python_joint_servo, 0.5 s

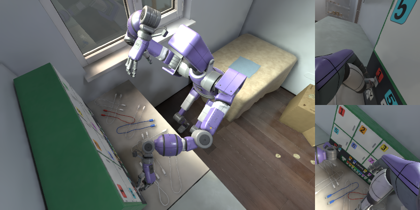R joints 169 42 -69 100 -78 115 -118, 390 -153 490, 0 0 -100, 100 0 0, 96, tips 15 -12 123, 21 106 124, 4 106 125, -13 107 122. L joints 102 14 -64 64 4 -87 142, 770 152 121, 76 -8 -64, -10 -99 0, 0, tips 16 -37 124, 16 -58 125, 6 -45 63, -10 -43 56. Torso joints 341. Base. Camera 705 312 1006, -35 -42 -84, -69 72 -7
right.servo_j([2.946, 0.736, -1.208, 1.741, -1.354, 2.011, -2.066])
right.gripper.move(0.096)
right.move_thumb(0.015, -0.012, 0.123)
right.move_index(0.021, 0.106, 0.124)
right.move_middle(0.004, 0.106, 0.125)
right.move_ring(-0.013, 0.107, 0.122)
left.servo_j([1.772, 0.240, -1.121, 1.109, 0.072, -1.522, 2.478])
left.gripper.move(0.000)
left.move_thumb(0.016, -0.037, 0.124)
left.move_index(0.016, -0.058, 0.125)
left.move_middle(0.006, -0.045, 0.063)
left.move_ring(-0.010, -0.043, 0.056)
torso.move(0.341)
base.move(0.000, 0.000, 0.000)

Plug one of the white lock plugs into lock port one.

right.servo_j([2.943, 0.736, -1.209, 1.738, -1.357, 2.009, -2.070])
left.servo_j([1.785, 0.206, -1.120, 1.037, 0.068, -1.483, 2.475])
left.move_thumb(0.021, -0.068, 0.109)
left.move_index(0.023, -0.027, 0.108)
left.move_ring(-0.010, -0.042, 0.056)
